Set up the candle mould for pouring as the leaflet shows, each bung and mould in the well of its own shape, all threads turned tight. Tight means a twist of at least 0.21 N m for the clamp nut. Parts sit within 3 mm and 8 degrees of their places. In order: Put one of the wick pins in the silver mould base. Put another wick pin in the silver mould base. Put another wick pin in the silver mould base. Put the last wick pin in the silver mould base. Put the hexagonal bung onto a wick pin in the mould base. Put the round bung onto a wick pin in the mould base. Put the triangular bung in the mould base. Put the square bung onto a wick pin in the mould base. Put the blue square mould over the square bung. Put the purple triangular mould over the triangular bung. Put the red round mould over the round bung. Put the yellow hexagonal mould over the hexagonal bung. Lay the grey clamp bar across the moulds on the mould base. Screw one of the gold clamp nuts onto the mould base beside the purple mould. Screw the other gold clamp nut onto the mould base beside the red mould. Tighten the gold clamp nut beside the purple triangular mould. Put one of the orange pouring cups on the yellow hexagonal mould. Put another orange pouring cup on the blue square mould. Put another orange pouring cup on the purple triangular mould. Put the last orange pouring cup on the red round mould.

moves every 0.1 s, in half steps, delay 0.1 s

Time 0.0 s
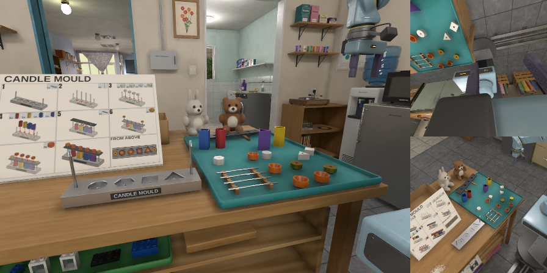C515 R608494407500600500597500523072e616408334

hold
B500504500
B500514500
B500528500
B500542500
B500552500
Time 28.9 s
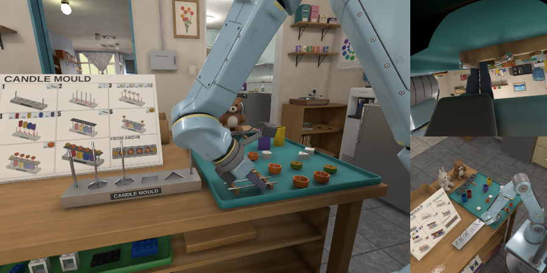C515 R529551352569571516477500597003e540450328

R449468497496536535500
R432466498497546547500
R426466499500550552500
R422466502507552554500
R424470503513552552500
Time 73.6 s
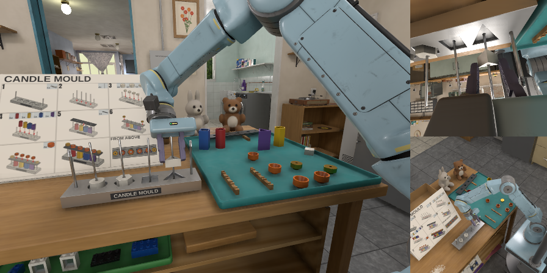C515 R476541357515580442597500524033e531463347

R500534500
R500522500
R500508500
hold
hold
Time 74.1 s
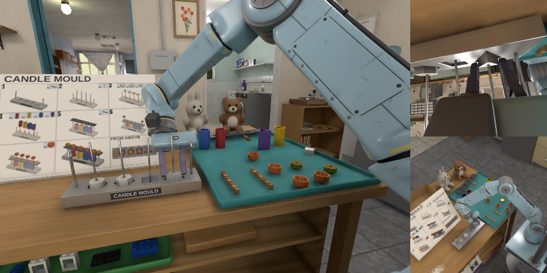C515 R476548357514580442597500524033e529466349

R500500500500500500510
R500500500500500500508
hold
hold
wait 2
R494486509
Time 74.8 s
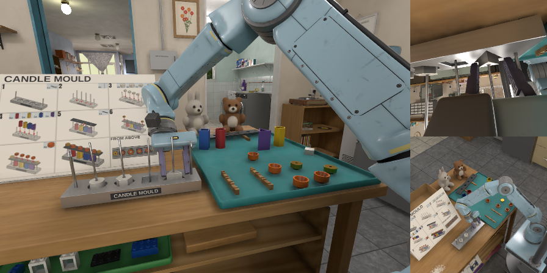C515 R476548357514580442597500524041e529466349

R490472520500500500490
R484456543
R487448561500496500500
R514458564497482500500
R547476555497466500500
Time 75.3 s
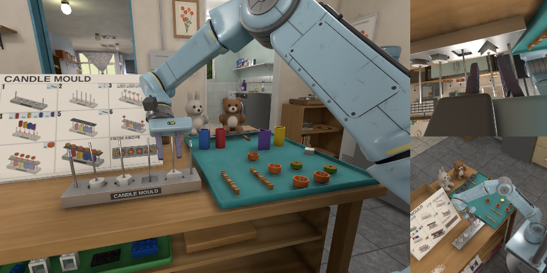C515 R473539365515580442597500525031e528468352

R583494546497450500500
R609504535496436498500
R622508528496430498500
R620508529498430497500
R624508531496428495500
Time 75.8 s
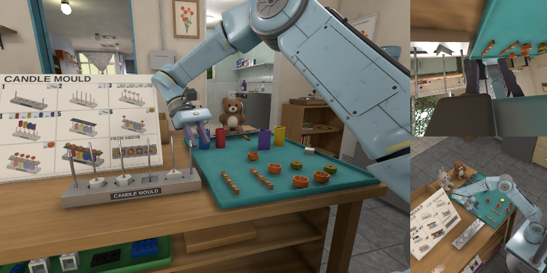C515 R496537377541578453574500567031e535467355

R619508532498430494500
R621508534499428496500
R619508532499428496500
R618510533499428496500
R615508533501430494500
